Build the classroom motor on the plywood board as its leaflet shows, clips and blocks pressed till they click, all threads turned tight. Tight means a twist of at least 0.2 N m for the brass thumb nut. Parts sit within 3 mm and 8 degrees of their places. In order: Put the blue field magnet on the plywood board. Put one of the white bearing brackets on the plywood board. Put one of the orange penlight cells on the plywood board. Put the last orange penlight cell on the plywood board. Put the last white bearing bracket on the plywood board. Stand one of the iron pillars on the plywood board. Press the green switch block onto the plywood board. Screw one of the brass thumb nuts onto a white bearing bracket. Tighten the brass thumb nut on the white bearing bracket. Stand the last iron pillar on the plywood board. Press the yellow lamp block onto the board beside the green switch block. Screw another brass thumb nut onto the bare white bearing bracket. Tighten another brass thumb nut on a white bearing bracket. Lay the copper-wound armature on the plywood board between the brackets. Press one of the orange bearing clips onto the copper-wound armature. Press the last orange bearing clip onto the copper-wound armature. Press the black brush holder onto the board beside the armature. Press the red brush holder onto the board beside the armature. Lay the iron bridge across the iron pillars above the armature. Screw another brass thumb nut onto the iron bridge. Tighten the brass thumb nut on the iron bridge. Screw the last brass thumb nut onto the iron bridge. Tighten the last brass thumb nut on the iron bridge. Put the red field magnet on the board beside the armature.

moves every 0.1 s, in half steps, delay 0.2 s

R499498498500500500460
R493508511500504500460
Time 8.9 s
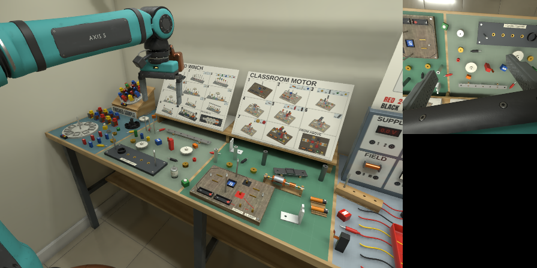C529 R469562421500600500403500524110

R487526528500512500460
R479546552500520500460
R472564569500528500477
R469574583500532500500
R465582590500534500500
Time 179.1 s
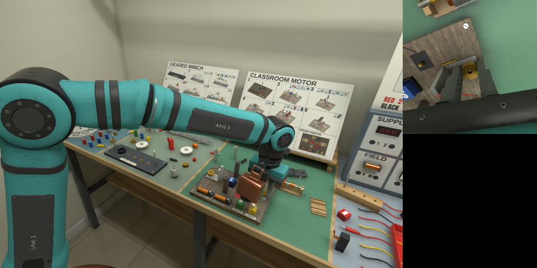C529 R554630384500600500578500437024

hold
R496498499502532500500
R496498499502556500500
R496498499500554500500
R498496500500534502500
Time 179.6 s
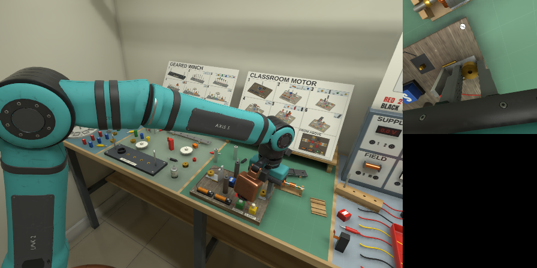C529 R554630384500600500572500430025

hold
hold
hold
hold
R498496501500500498511
hold
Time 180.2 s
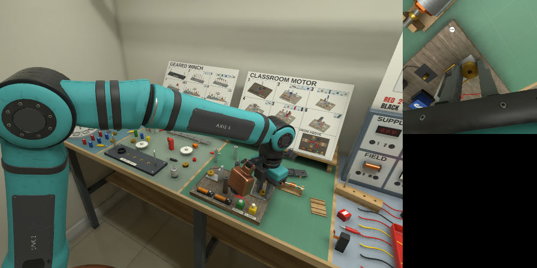C529 R554630384499600499557500418025

hold
hold
R499484498
R500456500
R503438503502486500500
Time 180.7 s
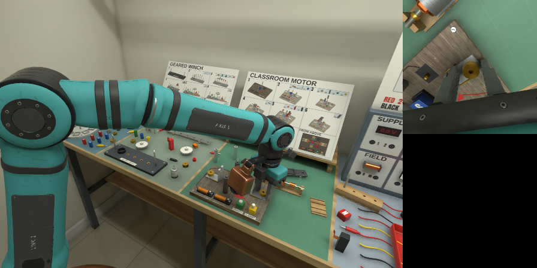C529 R554630385500600500557500418036

R510438511502462500500
R516454517500436500500
R521470522500418500500
R523480524500408500500
R523486524500404500500
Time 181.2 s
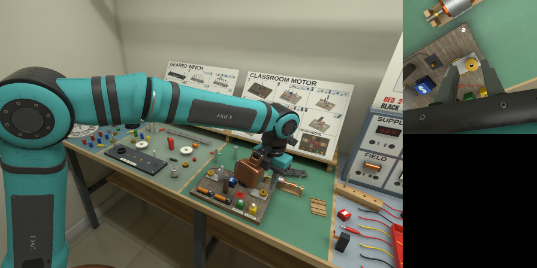C529 R556620387500600500574500432036

R525490525500404500500
R525492525500404500500
R525494525500404498500
R523496524500402498500
R525496525500402498500
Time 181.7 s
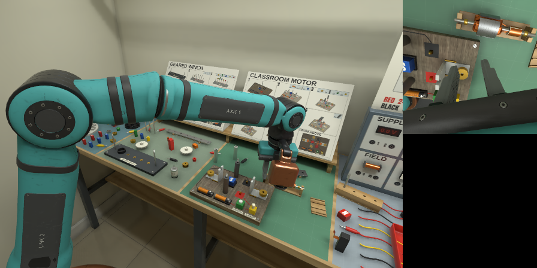C529 R561618392499600500600501494036

R525496525500404500500
R525496525500404500500
R525498525500404500500
R527498525500414498500
R530496528502432499500
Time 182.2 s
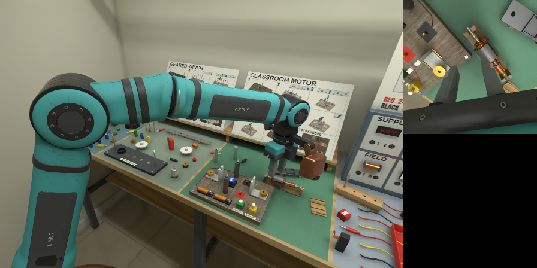C529 R567618397499600499580501560036

R527498525502456499500
R516498518
R504496507500492500500
hold
R498496500
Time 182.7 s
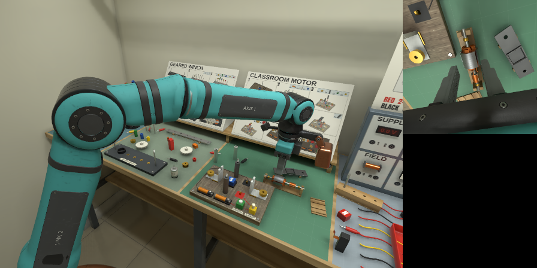C529 R572618402500600500551500586036

hold
R498500500500500500508
R501512496
R501528494
R501546494
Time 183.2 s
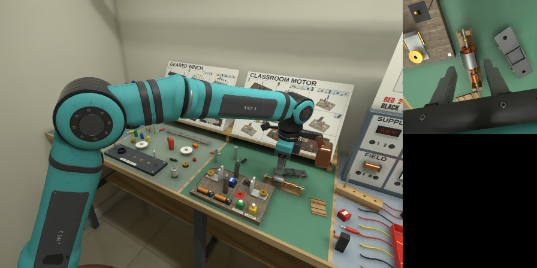C529 R572618402500600500551501586044

R500556498
R498556500
R498546500
R499528498
hold
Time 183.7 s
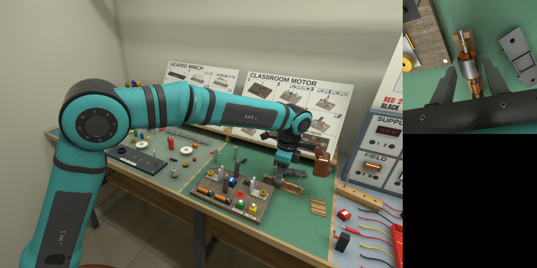C529 R573627402499600499551501586044

hold
hold
R498496500500500498460
R498496500500500498460
R496496499500500500465
R496496499500500500500
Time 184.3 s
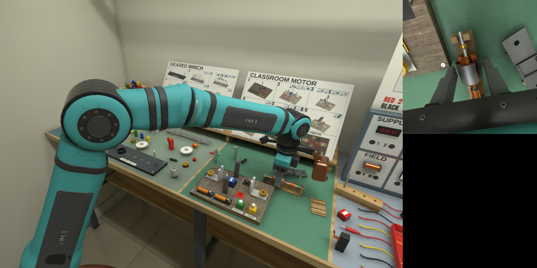C529 R573631402500600500551501586035

R498492500
R498470500
R496442499
R488410497
R474390496
R444396494
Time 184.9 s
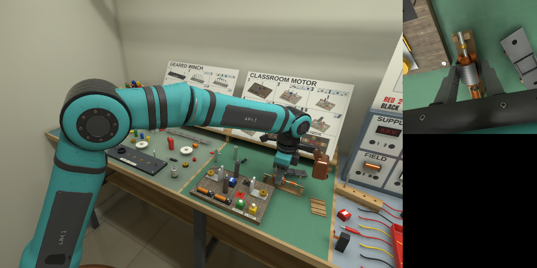C529 R573628402500600500551500586035

R413414494
R385444492
R371470490
R365486489
R367496489
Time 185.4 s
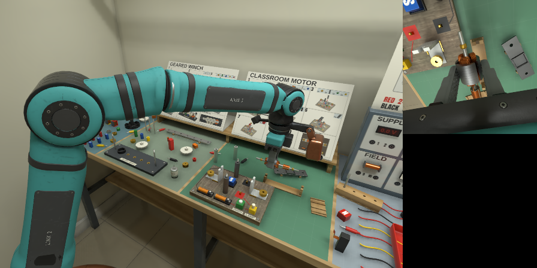C529 R561610401500600500551500586035

R379506490
R393520492
R423534495
R450542496
R476532496
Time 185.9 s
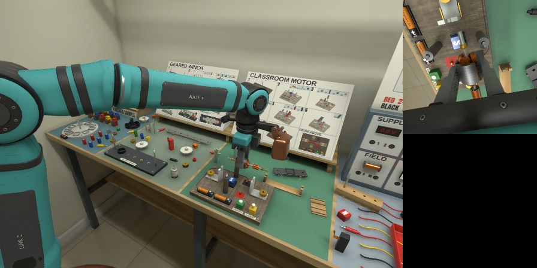C529 R535610400500600500551500586035

R488516497
hold
hold
hold
R498496500
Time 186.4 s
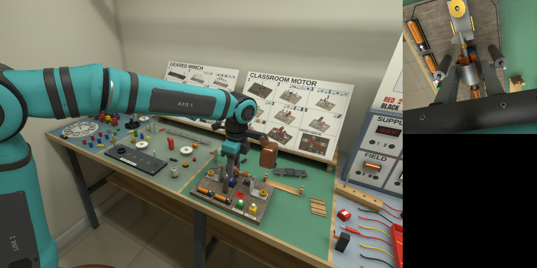C529 R529617399500600500551500586035

hold
R497500497
R495506497
R495514497
R497518497
R499522498
R499520498
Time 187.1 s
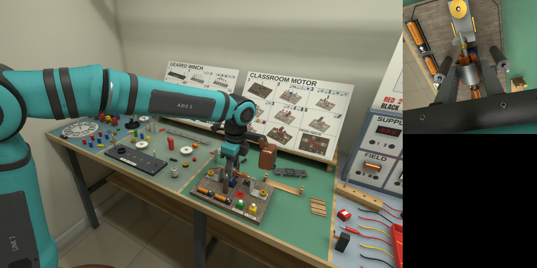C529 R528618399500600500551500586035

R496516499
R497508497
hold
hold
R497500497500500500510
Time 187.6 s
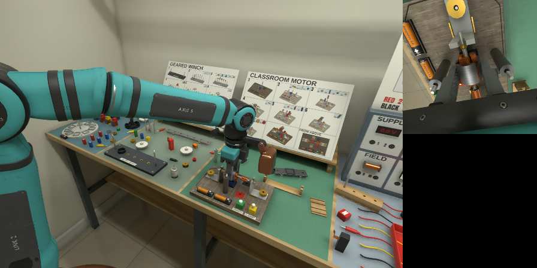C529 R529622399500600500551500586035

R497500497500500500508
hold
R498498500
R498492500
R495468503
R487442509500498498500
R466430535497488495500
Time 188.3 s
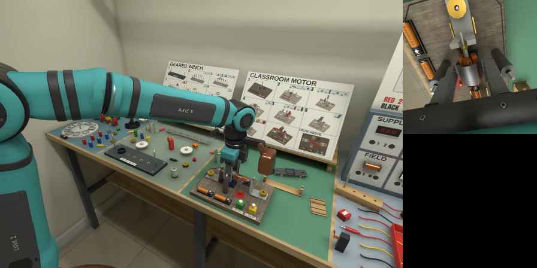C529 R529622399500600500551500586043

R441436561494474490500
R422456588493464488500
R411472599493460486500
R408482605496460484500
R405486608498460485500
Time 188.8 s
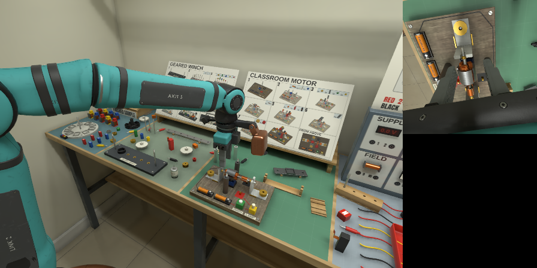C529 R523612405503600498544500590043

R404488610498458485500
R404488610500458485500
R404488610500458484500
R404488610502458484500
R402488611502458484500
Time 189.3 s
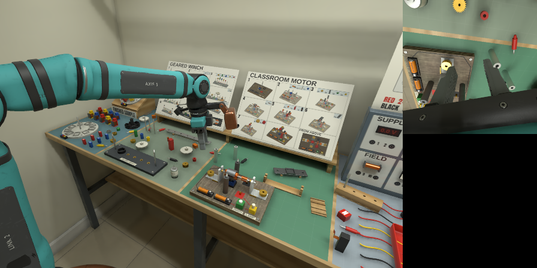C529 R503609430516599497513501599043

R404490612504458484500
R403488614504460484500
R403488614506460485500
R403488614506458485500
R403488614508458485500
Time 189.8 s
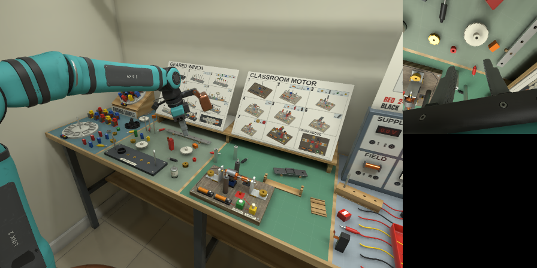C529 R483606453528596504483501599043

R403488614508458485500
R403488616508458485500
R403488616510458486500
R401488615509458488500
R401486615511458488500
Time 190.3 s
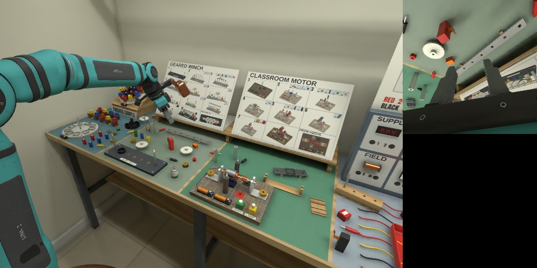C529 R464604477536592517455501590043

R401486615513458489500
R400488617513458489500
R400486617515458489500
R400488617515458491500
R401488615515458491500
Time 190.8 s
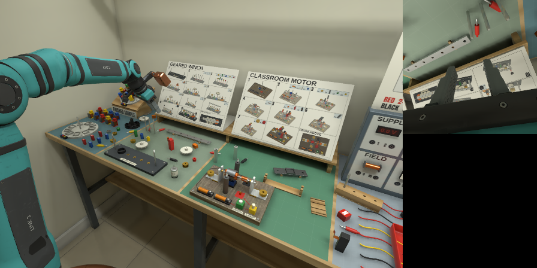C529 R444602501537587533431501573043

R407488607514462493500
R415488598514466493500
R430490581511474497500
R445492564509482498500
R465494539
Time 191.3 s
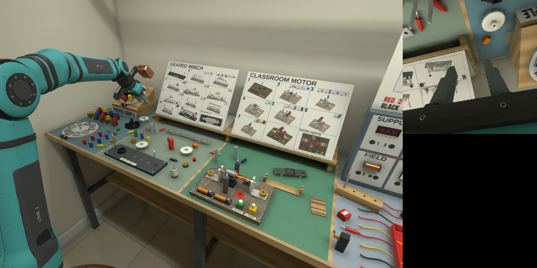C529 R424600524531581550414501551043

hold
R497496505502498500500
hold
hold
hold
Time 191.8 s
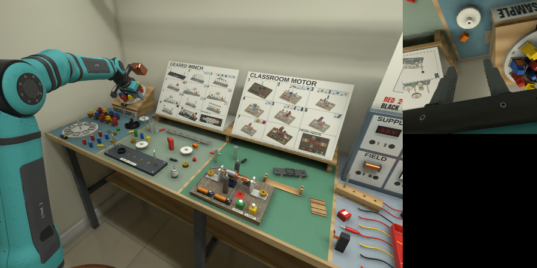C529 R417599532527579555410500544043

hold
hold
R503498495
hold
hold
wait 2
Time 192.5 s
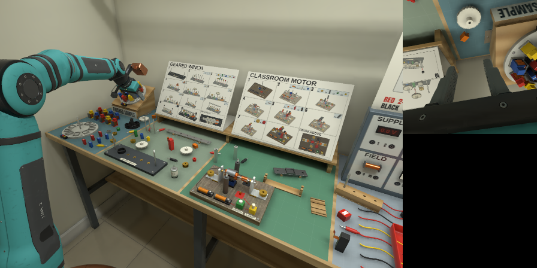C529 R417599532527579555410500544043

R496498499493474502500
R492500498484448504500
R490500498478426505500
R489500495474418506500
R489498495474414504500
R489498493473412499500
